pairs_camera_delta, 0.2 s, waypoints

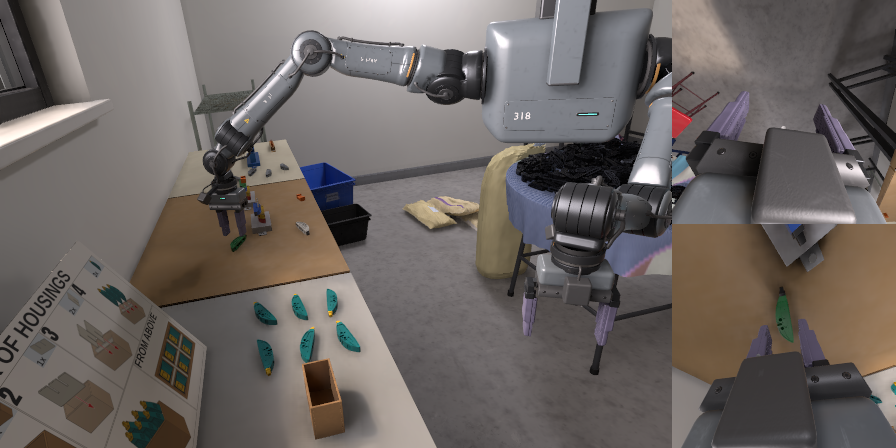R -291 19 1192, 9 91 41, 97 1 -24, 40. L 364 169 667, 9 91 41, -95 -5 31, 94. Base. Camera 532, -8 -91 -41

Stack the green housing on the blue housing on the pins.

R: position x=+0 y=+8 z=+3 rotation rx=-0.2 ry=-0.2 rz=+0.2 | L: position x=+0 y=+0 z=+0 | base forward=+0 left=+0 turn_left=+0.0
